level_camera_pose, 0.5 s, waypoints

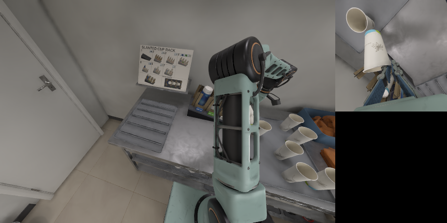R 440 490 468, -3 99 17, -68 10 -73, 6. Base. Head 17 47. Camera 1570, 0 73 68, 100 0 0
R610622367497599517432510427006 B500500500 E500500

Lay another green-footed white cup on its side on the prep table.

R588650360526595486443503418000
